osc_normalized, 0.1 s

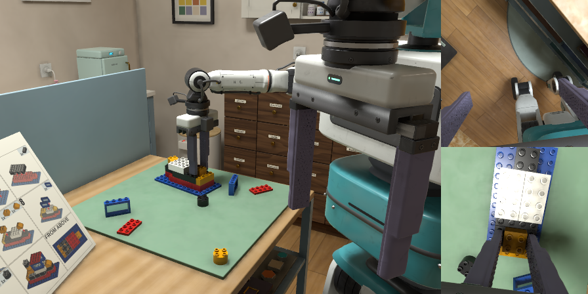R 205 -582 913, 0 0 -100, -89 -45 0, 36. L 339 155 1145, 0 0 -100, 0 -100 0, 128. Base. Camera 599 431 1354, -39 -86 -33, -91 42 0

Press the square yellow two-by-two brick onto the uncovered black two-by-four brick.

[-0.001, 0.000, 0.006, -0.001, -0.005, 0.000, 0.34, 0.000, 0.000, 0.000, 0.000, 0.000, 0.000, -1.00, 0.000, 0.000, 0.000]
